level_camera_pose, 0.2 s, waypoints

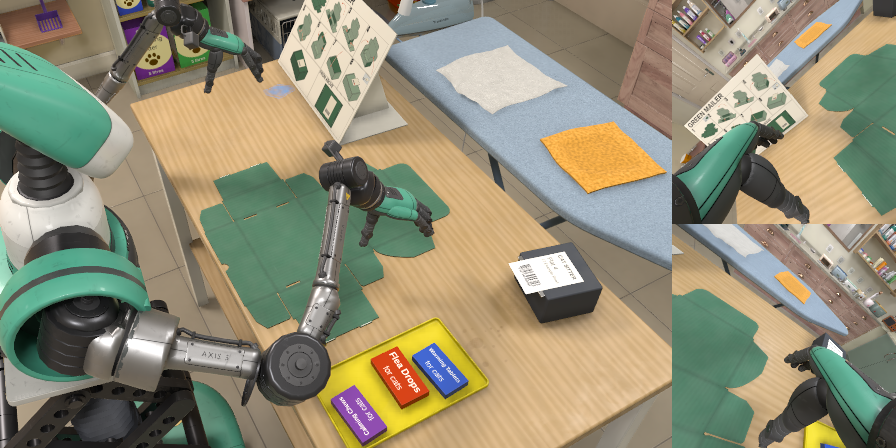R 81 912 874, -1 100 0, 93 1 38, 96, tips 15 -12 123, 21 106 124, 4 106 125, -13 107 122, -28 104 102. L -250 819 1253, -1 100 0, -93 -1 -38, 96, tips 15 12 123, 21 -106 124, 4 -106 125, -13 -107 122, -28 -104 102. Base. Camera 1026, -2 71 70, 100 3 0
R520728468499600500593501538096t500500500i500500500m500500500r500500500l500500500 L438705563499600500407499462096t500500500i500500500m500500500r500500500l500500500 B500500500

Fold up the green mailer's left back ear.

R519727469500600500593500538096 L436705564500600500407500462096 B470534557
